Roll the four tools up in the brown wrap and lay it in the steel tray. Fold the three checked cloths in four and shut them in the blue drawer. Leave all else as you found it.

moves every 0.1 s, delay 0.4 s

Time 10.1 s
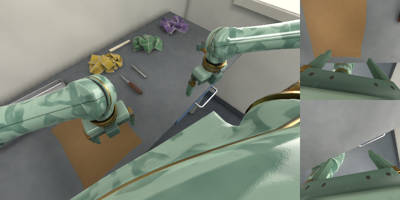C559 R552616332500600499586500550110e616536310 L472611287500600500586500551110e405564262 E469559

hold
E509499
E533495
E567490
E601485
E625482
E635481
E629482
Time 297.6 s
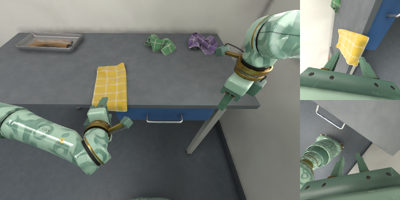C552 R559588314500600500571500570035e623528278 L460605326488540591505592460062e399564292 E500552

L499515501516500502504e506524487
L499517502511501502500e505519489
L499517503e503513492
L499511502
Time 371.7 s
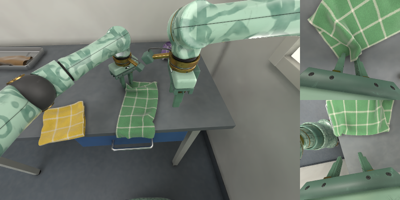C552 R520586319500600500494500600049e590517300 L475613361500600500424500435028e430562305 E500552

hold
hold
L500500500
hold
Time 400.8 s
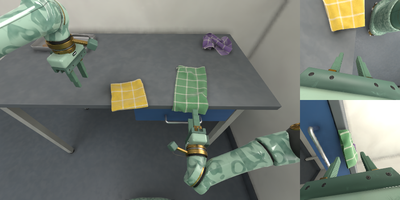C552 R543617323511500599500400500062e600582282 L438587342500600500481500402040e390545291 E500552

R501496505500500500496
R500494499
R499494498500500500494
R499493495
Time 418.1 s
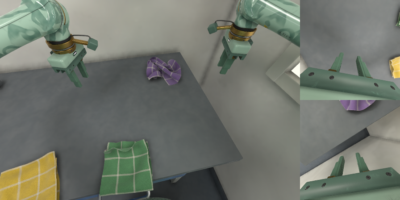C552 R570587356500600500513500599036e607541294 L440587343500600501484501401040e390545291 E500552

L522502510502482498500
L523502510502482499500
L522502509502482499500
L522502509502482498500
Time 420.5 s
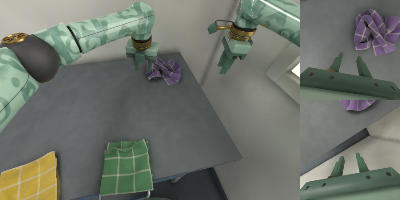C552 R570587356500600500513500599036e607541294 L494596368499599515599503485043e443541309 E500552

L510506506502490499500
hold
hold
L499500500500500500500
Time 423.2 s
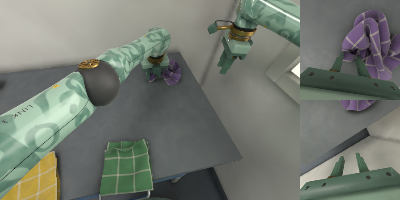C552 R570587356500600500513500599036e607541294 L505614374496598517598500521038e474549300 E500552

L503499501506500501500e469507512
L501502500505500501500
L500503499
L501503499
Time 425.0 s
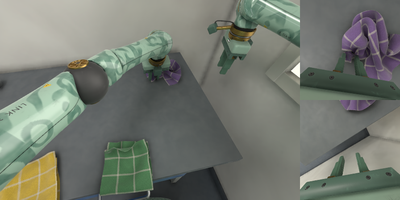C552 R570587356500600500513500599036e607541294 L505615375495597523598500521027e467551303 E500552

hold
hold
L500500500500500500496
hold
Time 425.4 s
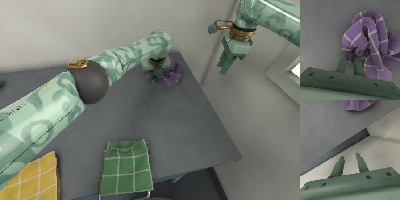C552 R570587356500600500513500599036e607541294 L505615375495597523598500521021e467551303 E500552

hold
hold
L500501499501500500495
hold
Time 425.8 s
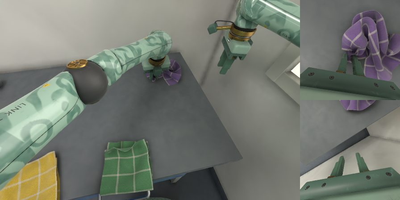C552 R570587356500600500513500599036e607541294 L505615375495597523598500521017e467551303 E500552

hold
hold
L499501500500500500494
L499501500500500500494
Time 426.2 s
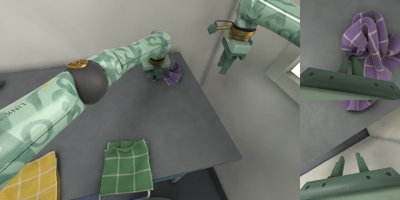C552 R570587356500600500513500599036e607541294 L505615375495597524598500521012e466551303 E500552

hold
hold
hold
hold
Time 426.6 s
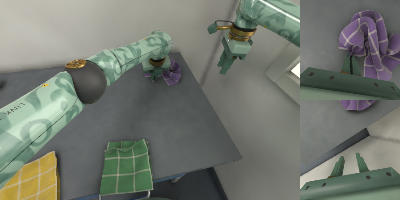C552 R570587356500600500513500599036e607541294 L505615375495597524598500521004e466551304 E500552

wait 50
R491502501500497500500 L497497496499500500500
R481505502500493500503 L494493492498500500500
R474506502500491500500 L491491489498500500500
R472506502500491500500 L489491487498500499500
R473507502500491500500 L487492485498500499500
R473508503500491500500 L486494485498500500500
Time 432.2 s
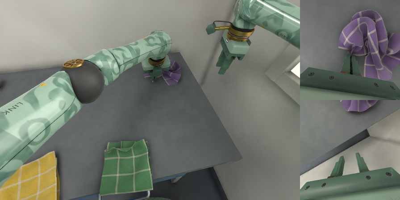C552 R568588356500600500510500600036e606542294 L505614374495597523598500521003e464551304 E500552

R472507503501490500500 L486496485497500500500
R472507503501490500500 L486496485
R473507503500490500503 L486496485497500499500
R473508504500491500500 L486496485
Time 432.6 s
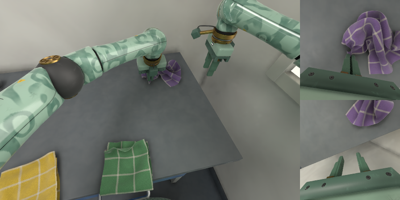C552 R557591358500600499496501600039e600544298 L500610368496598521598500521003e452551307 E500552

R473509505500491500500 L486497486497500500500
R474510505501491500500 L487497487
R475509506501491500500 L488497488498500500500
R477508506501491500500 L489497488498500499500
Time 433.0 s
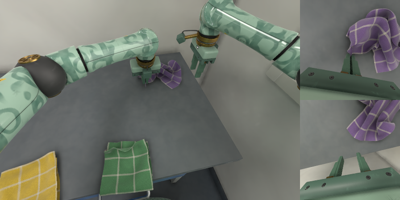C552 R546594359500600499482501598042e591546302 L494609363497598518598500520003e441551308 E500552

R479508505500492500500 L490498489
R481508505500493500503 L490498490498500500500
R483507504501494500500 L491498491
R486505504501494500500 L493498492
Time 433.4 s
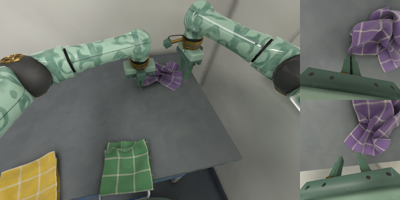C552 R535598362500600500469500595042e582548305 L489608358497599516598500520003e433551308 E500552

R491503502 L496499494499500500500
hold
hold
hold
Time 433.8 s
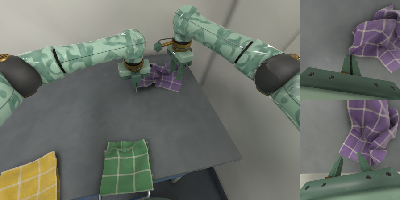C552 R527601364500600500460500592045e573550307 L485607354497599514598500520003e427550307 E500552

hold
hold
hold
hold
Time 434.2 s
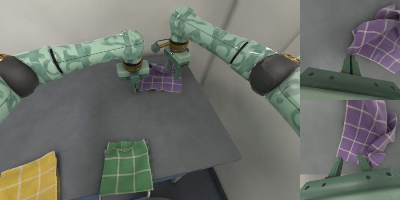C552 R526602364500600500458500591045e570551307 L485607353497599514598500520003e425550307 E500552

hold
L499500500
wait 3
R501501497500492500500
R502503494500484500500
R503505493500480500500
R503505493500480500500
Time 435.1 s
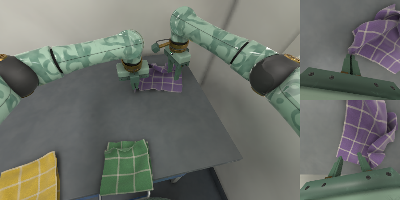C552 R526602364500600500458500591045e570551307 L484607353497599514598500520003e425550307 E500552

R502505493500480500500
R502505493500480500500
R502505493500480500500
R503505493500481500500
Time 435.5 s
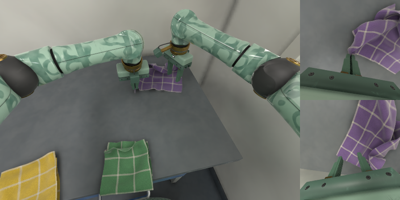C552 R527604362500600500439500579045e572552306 L484607353497599514598500520003e425550307 E500552

R503505493500481500500
R503506493500480500500
R502505493500480500500
R502506494500481500500
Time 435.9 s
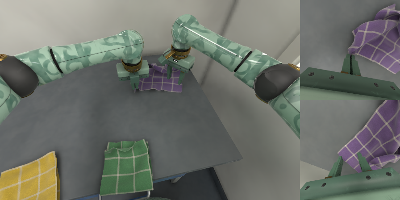C552 R527606360500600500419500559045e575555305 L484607353497599514598500520003e425550307 E500552

R502506495500481500500
R502507495500482500500
R501511496500488500500
R501513497500494500500
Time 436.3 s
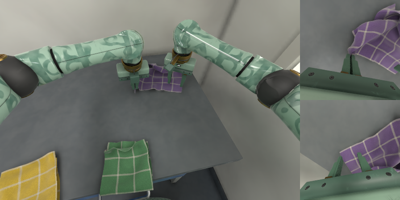C552 R529608357500600500406500534045e578558304 L484607353497599514598500520003e425550307 E500552

R500511499
R500507499
R500505500
R500504499
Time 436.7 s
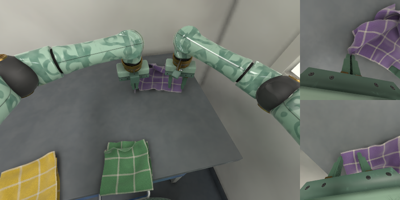C552 R529612356500600500401500513045e579562303 L484607353497599514598500520003e425550307 E500552

R499503499
hold
hold
R500502499500500500494
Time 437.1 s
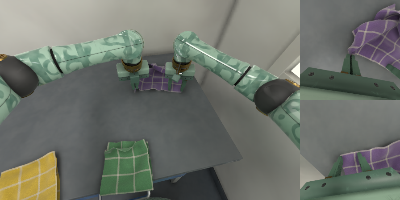C552 R529616355500600500401500512045e578564302 L484607353497599514598500520003e425550307 E500552

hold
hold
hold
R499502500500501500495
hold
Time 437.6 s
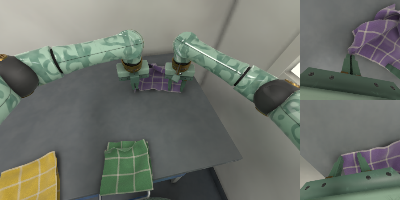C552 R529616355500600500401500512039e578564302 L484607353497599514598500520003e425550307 E500552

hold
hold
R500502499500500500494
R499502499
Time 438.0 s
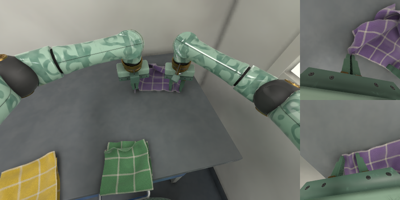C552 R529616356500600500401500512034e578564302 L484607353497599514598500520003e425550307 E500552

hold
hold
R500502499500500500494
hold
R500502500
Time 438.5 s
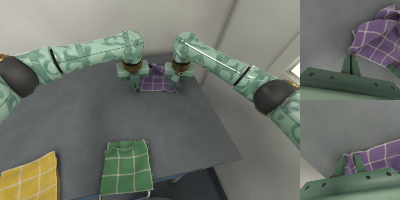C552 R529616356500600500401500512028e578564302 L484607353497599514598500520003e425550307 E500552

R499502500499500500495
hold
R500502499500500500500
R500502499
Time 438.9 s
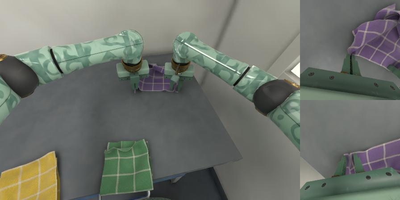C552 R529616356500600501401500512022e578564302 L484607353497599514598500520003e425550307 E500552

R500502499500500500494
R499502499
hold
hold
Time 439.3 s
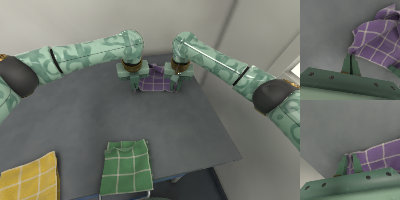C552 R528616356500600500401500512017e578564302 L484607353497599514598500520003e425550307 E500552

R500502500500501500494
R499502500500501500494
hold
hold
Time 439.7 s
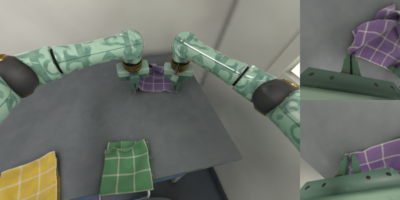C552 R528616356500600500401500512011e577564302 L484607353497599514598500520003e425550307 E500552

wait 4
R500486500501500500500 L498490500
R501470500503499501500 L496481501501501500500
R501458501505499501500 L494474501502502501500
R501456500505499501500 L494473499501502501500
